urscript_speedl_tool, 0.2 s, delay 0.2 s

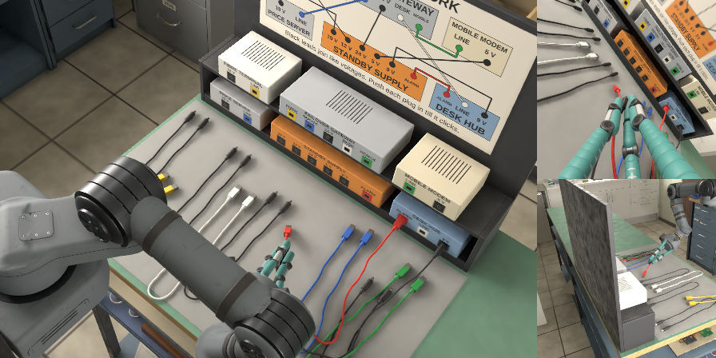R 74 1194 719, 38 34 86, 13 -94 31, 14. Base. Camera 1257, 3 80 60, 100 -4 0

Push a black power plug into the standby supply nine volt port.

speedl(in_tool([-0.017, 0.046, 0.098, 0.00, -0.20, 0.07]), a=5)
rq_move(255)
set_base([0.000, 0.000, 0.00])
